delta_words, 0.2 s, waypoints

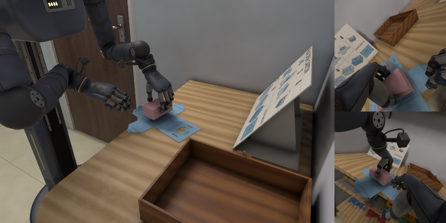R -185 410 745, 41 88 23, 88 -32 -35, 75, tips 15 2 125, 21 92 126, 4 92 125, -12 93 122, -27 94 107. L -40 421 758, 0 100 0, -69 0 72, 50, tips 16 -11 124, 21 -76 126, 4 -76 125, -13 -73 122, -28 -73 110. Base. Camera 478, 0 51 86, 100 0 0

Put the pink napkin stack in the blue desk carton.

R right 0 close 1t500500500i500500500r500500500l500500500 L right 2 down 21 cw 5 close 15t499490499i500504499m500502499r501503500l500500500 B500500500
